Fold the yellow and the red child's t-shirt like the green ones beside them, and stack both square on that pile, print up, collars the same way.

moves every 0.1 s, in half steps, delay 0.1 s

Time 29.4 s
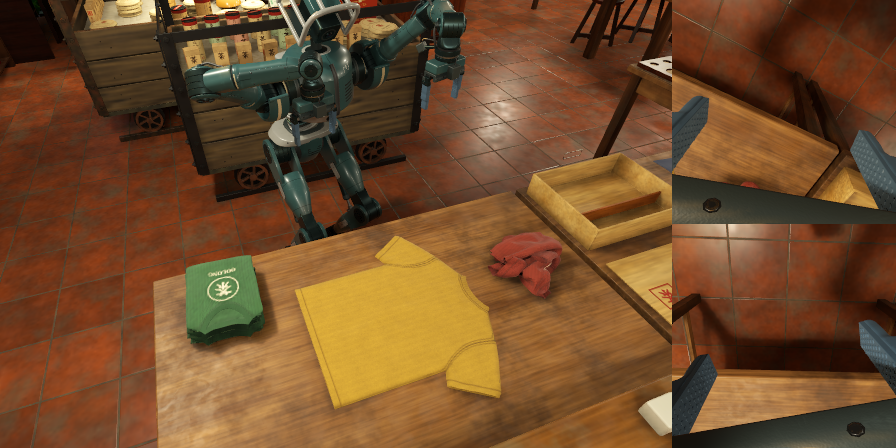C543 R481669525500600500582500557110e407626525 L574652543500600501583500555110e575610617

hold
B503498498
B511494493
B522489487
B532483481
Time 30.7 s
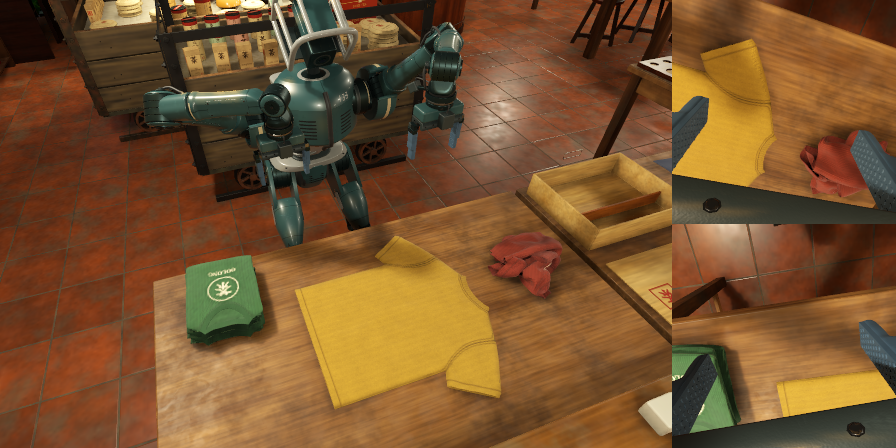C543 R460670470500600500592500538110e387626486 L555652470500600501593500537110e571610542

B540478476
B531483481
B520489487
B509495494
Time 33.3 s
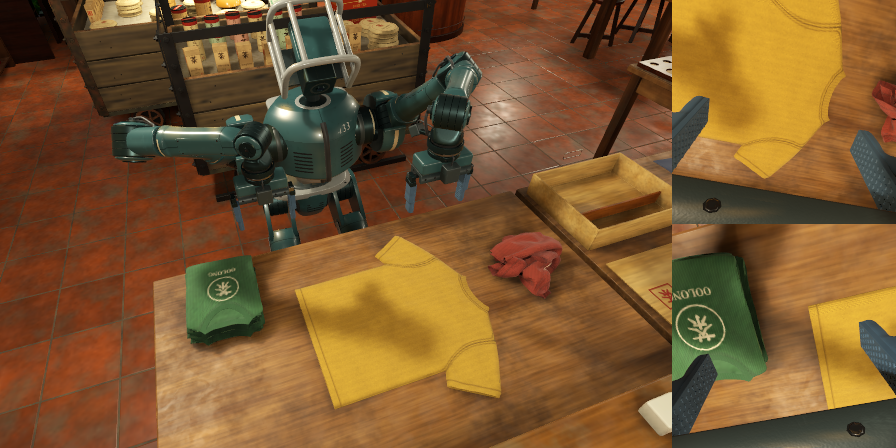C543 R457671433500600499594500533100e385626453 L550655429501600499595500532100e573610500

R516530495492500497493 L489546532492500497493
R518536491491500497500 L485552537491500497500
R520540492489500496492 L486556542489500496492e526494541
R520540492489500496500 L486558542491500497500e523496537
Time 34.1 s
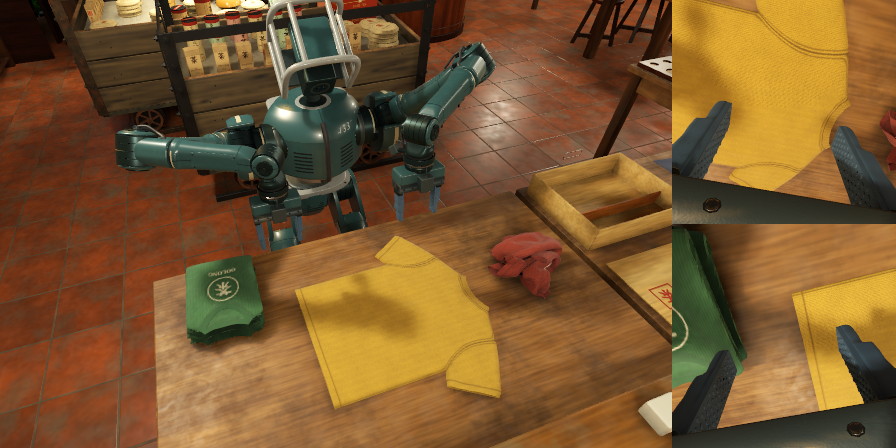C543 R465686430504599485595501532074e388629449 L544677445506599485595499532074e585611514

R520538492491500497493 L487556540491500497493e521514511
R520540492491500497500 L486558542491500497500
R520540492489500496492e516500489 L484558541490500499492
R520538492489500496500 L484558541491500497500e514516496
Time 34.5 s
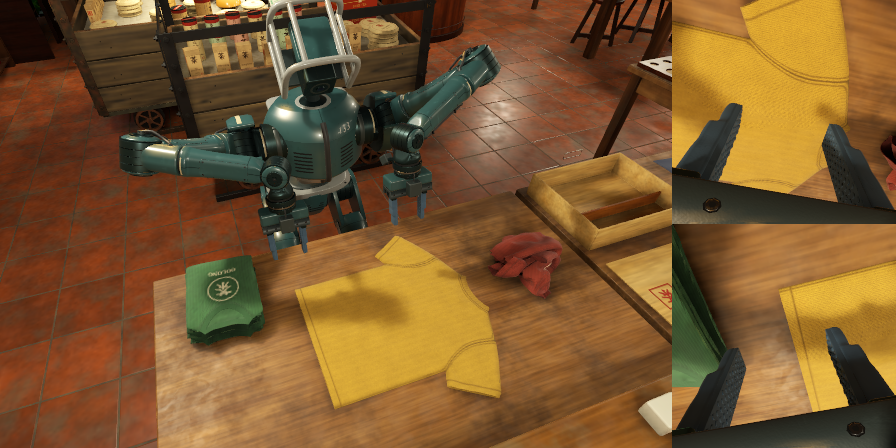C543 R469695429507597478595501532059e392630446 L541689454508597478595500532059e589613516

R520538492489500496494 L487556540491500497494e514520490
R518536491491502497500 L488554536491500497500e504510489
R515532492491502497496 L488548534491500497496
R514528496493500496500 L490540530492500497500
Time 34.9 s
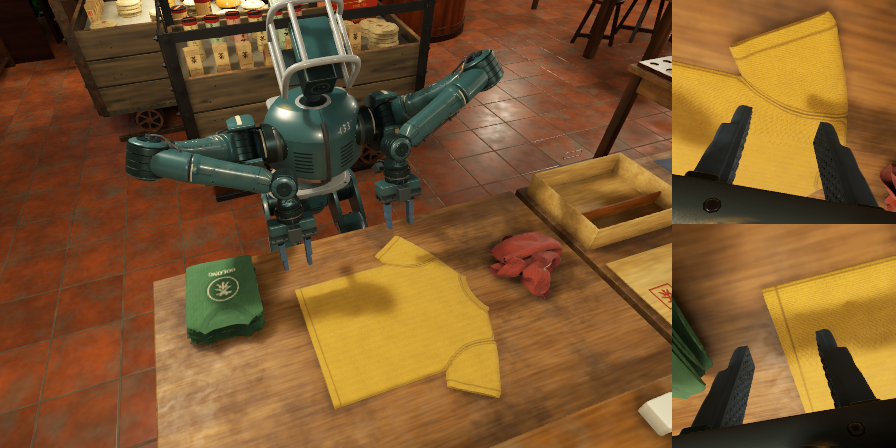C543 R473703427509595470595501531045e396630443 L538701462510595470595500531045e590615514

R509520497 L493528521
R505510497498500499500 L496516511498500499500
hold
hold
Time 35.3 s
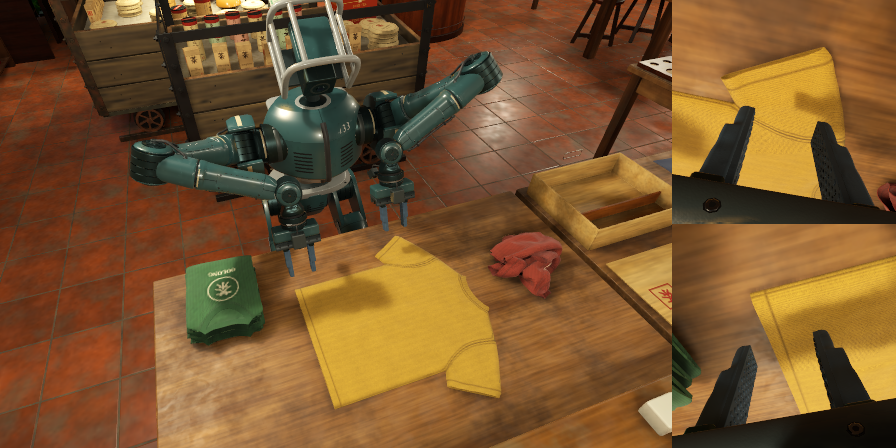C543 R475706426511594468595500532045e398631442 L537706466511594467595500531045e589616512

hold
R500504500 L501504498
R500510500 L500510500
R502516501 L500516500
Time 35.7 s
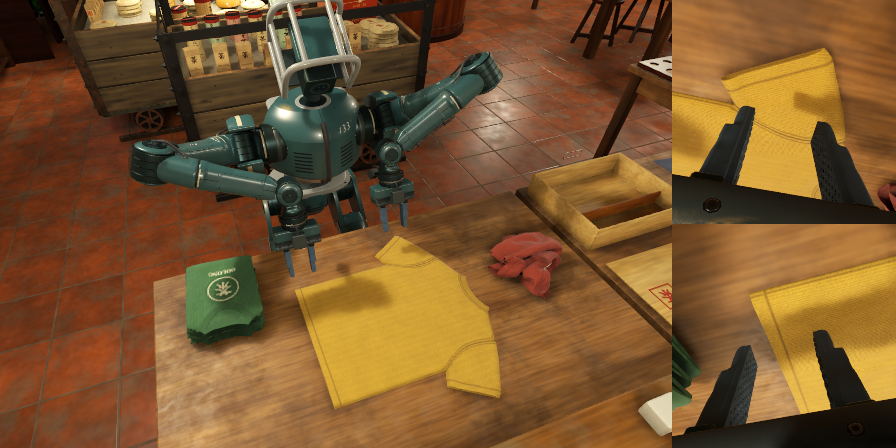C543 R475707426511594468595500532045e398632441 L537707466511594468595500531045e589616511

R502520501 L501520503e505516485
R502524501 L501522503e510524482
R501524503 L501524503e510526482
R501524503 L501526503e504520482
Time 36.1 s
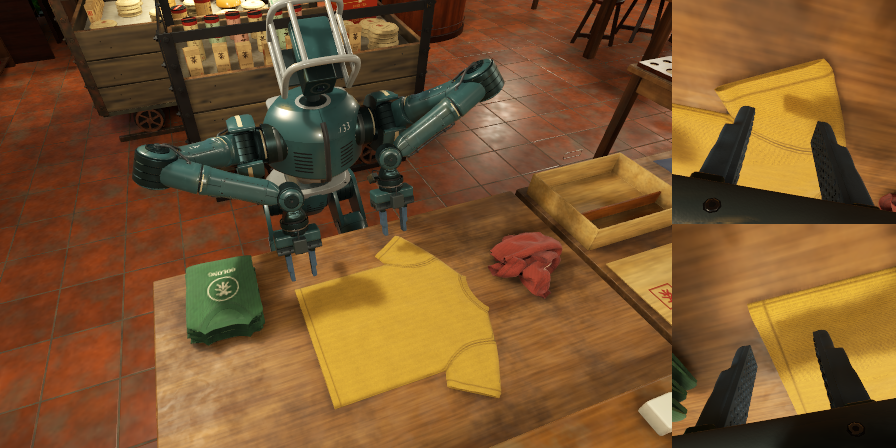C543 R475713427511594468595500532045e399634440 L537713467511594468595500531045e590620507

R501526503 L501526503e502516482
R501524503 L500522500e504520482
R501520503 L503520499e507524485
R502518501 L502518501e510526489
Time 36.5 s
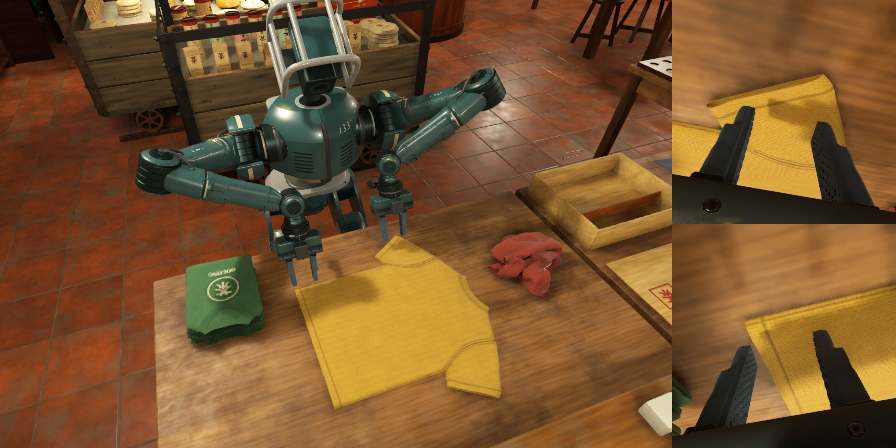C543 R476717427511594468595500532045e401636438 L537717467511594468595500531045e591624504

R500512500 L500512500500498500500e509522492
R500506500 L500506500e504514495
hold
hold
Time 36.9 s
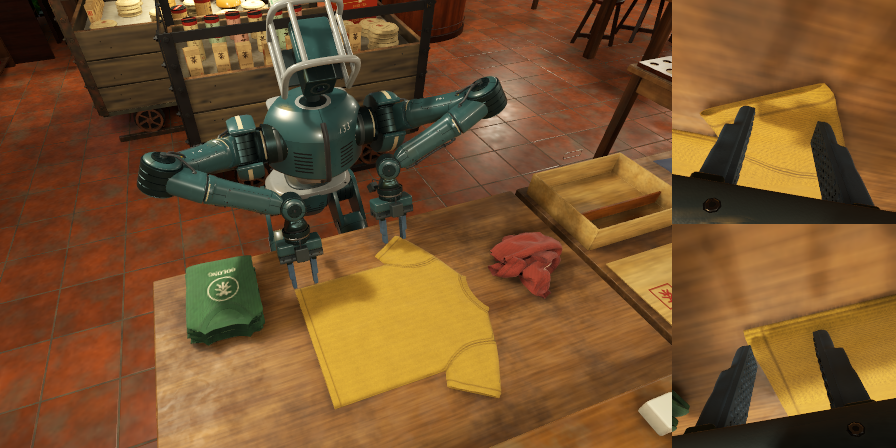C543 R476719427511594468595500532045e401637438 L537719467511594468595500532045e593628503

hold
hold
R500502500 L500502500
R500506500 L500506500
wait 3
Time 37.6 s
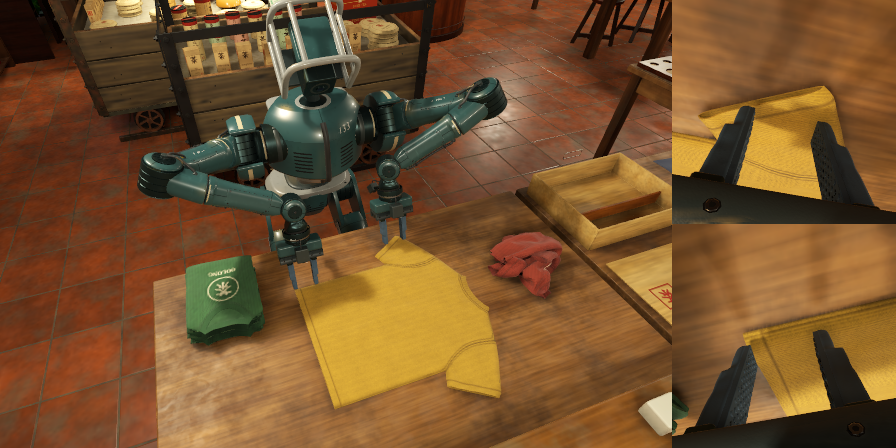C543 R476720427511594468595500532045e401637437 L537720467511594468595500532045e593628502

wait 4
R500502500 L499502502
R500506500 L499506502
hold
hold
hold
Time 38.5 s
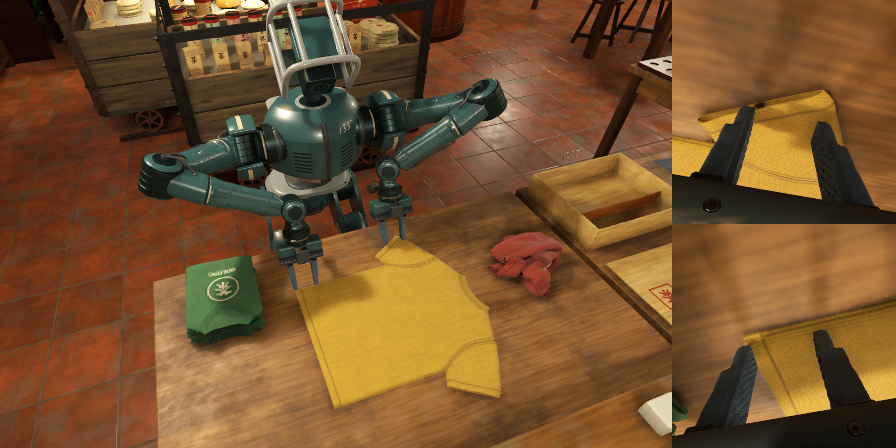C543 R476720427511594468595500532045e402637437 L537720467511594468595500532045e593628502

R500502500 L500502500
R500506500 L500504500
L500504500
hold
hold
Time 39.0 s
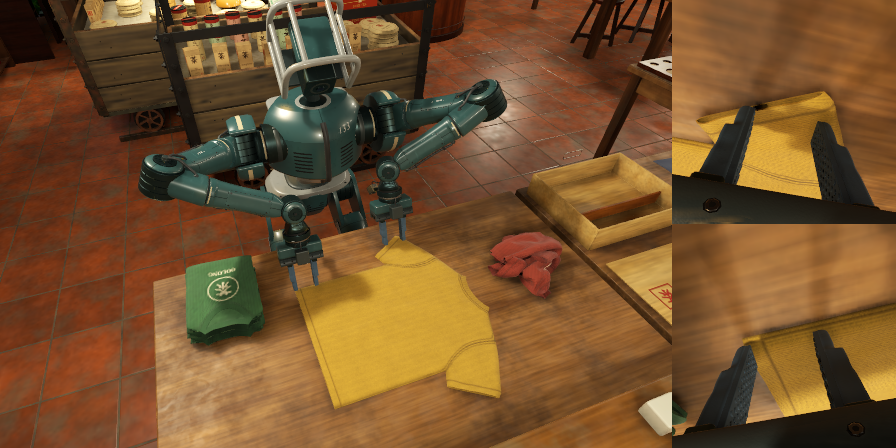C543 R476721427511594468595500532045e402638437 L537721467511594468595500532045e593629501

R500502500 L500504500
R500504500 L500506500
R500504500
hold
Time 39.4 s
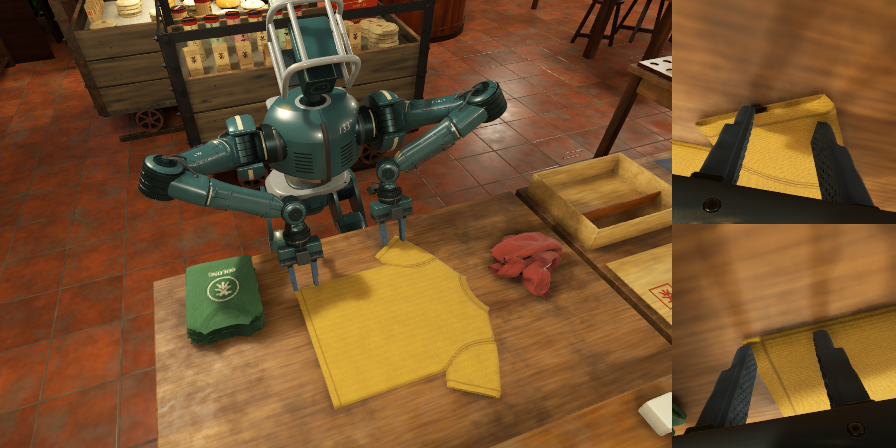C543 R476722427511594468595500532045e402638437 L537722467511594468595500532045e592629501

hold
R500504500 L500504500
R500506500 L500506500
hold
hold
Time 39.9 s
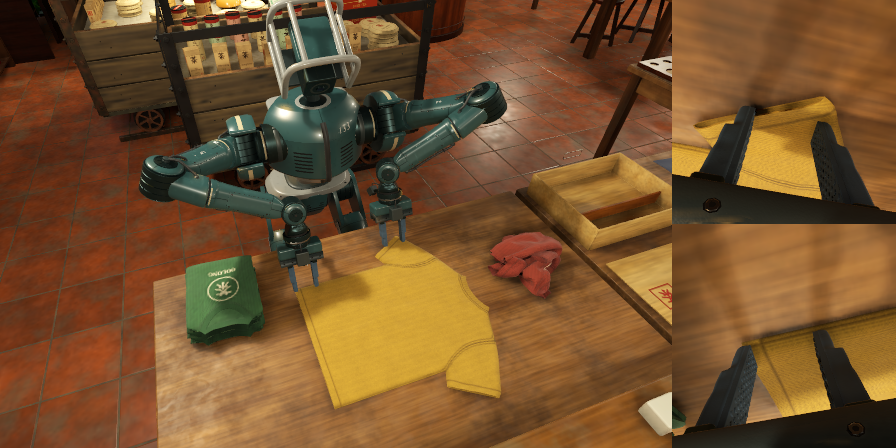C543 R476722427511594468595500532045e402639436 L537723467511594468595500532045e592630500

hold
R500504500 L500502500
R500506500 L500506500
hold
hold
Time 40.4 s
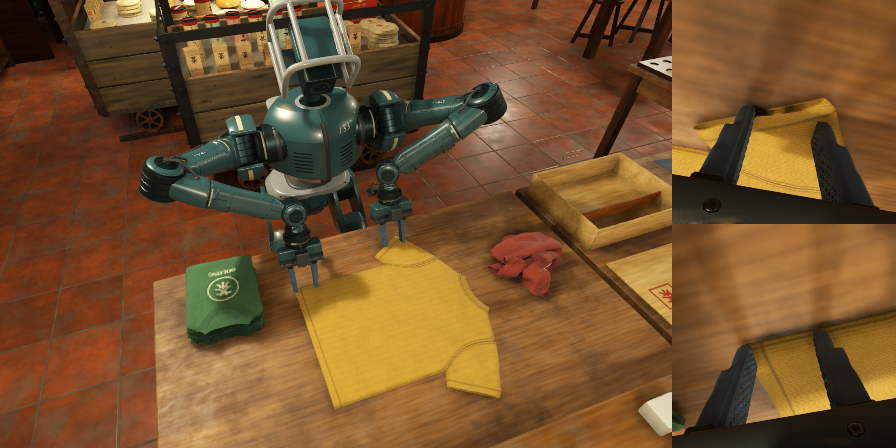C543 R476723427511594468595500532045e402639436 L537723467511594468595500532045e592630500

hold
R500504500 L502504501
R500506500 L502508501e507516498
Le509518499
hold
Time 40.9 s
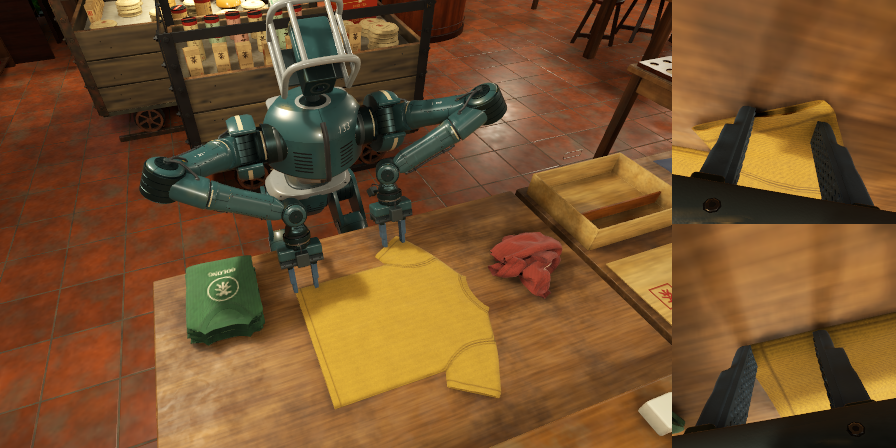C543 R476723427511594468595500532045e402639436 L537723467511594467595500532045e593632500

hold
R500506500505500504500 L502508501508500503500
R500506500511500506497 L502506501513500504497
R500506500515500505500 L502506501515500507500
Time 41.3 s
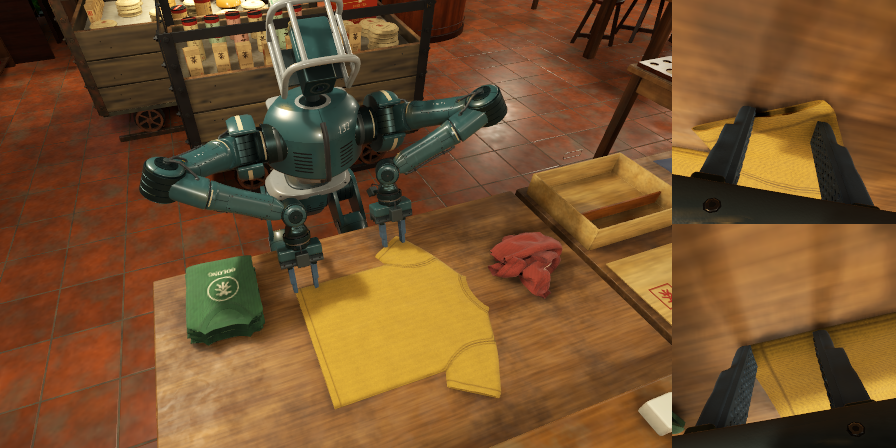C543 R476724427510595470595500532045e403639436 L537723467511595470595499532045e594632500

R500506500517500506500e507496498 L500506500515500507500
R498506499517500506500 L497506501517500506500
R498504499515500505500 L497504501515500505500
R497504501509500503500 L497504501509500505500
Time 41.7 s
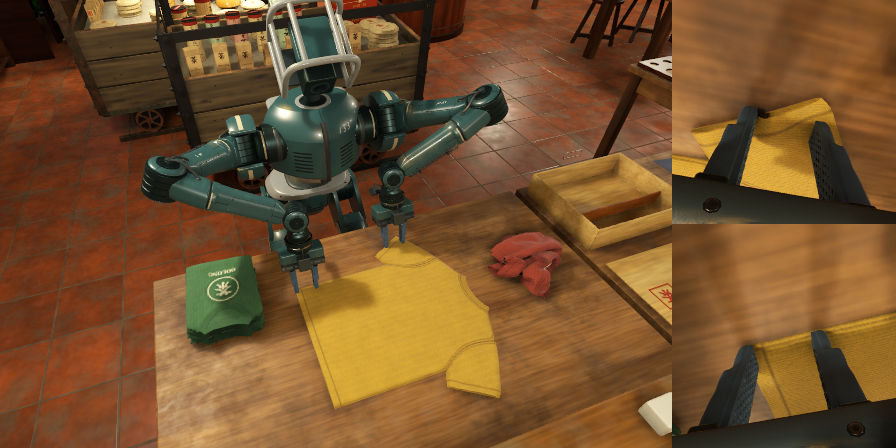C543 R476724427507598481595500532042e404639436 L537724467508598481595499532042e594632501

hold
hold
R500504500499500502496 L500504500499500502496
hold
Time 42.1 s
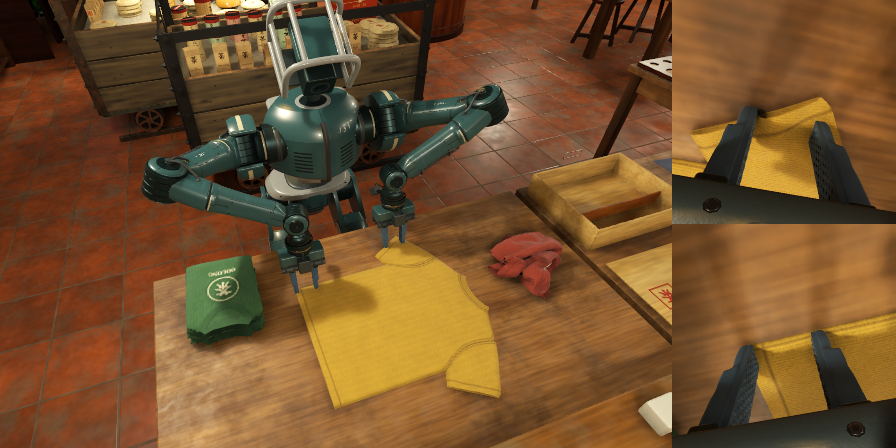C543 R476724427506598483595500532041e404639436 L537724467506598483595500532038e595632501

hold
R498504499502500501500
R498504499502500501495 L500504500502500501495
R500504500
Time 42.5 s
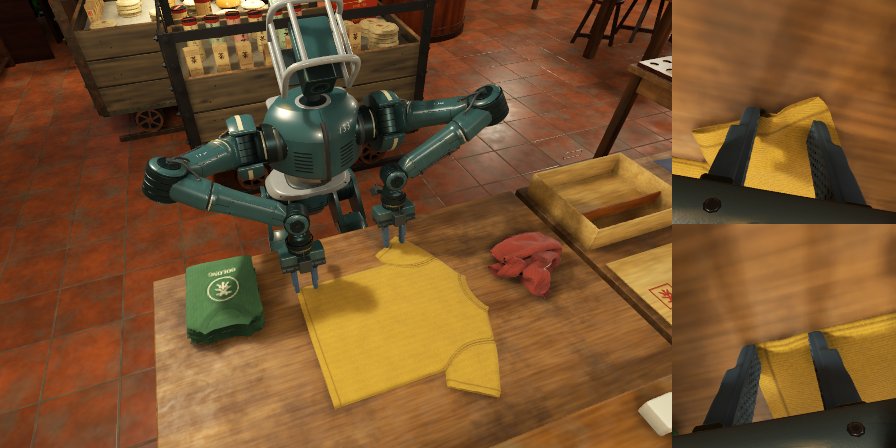C543 R476724427506598484595500532033e404639436 L537724468506598484595500532033e595633501

hold
hold
R500504500500500500495 L498502499500500500495
hold
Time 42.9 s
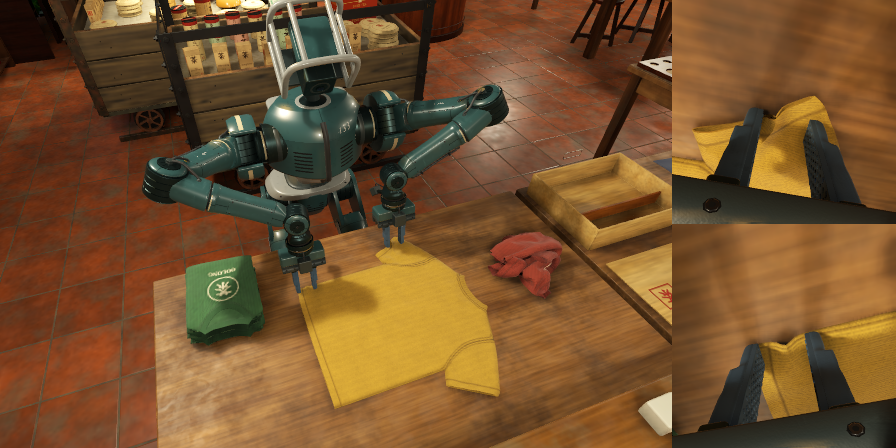C543 R476724427506598483595500532028e404639436 L537724468506598484595499532028e595632501

R500504500
hold
R500504500499500502495 L500504500499500502495
R502504501
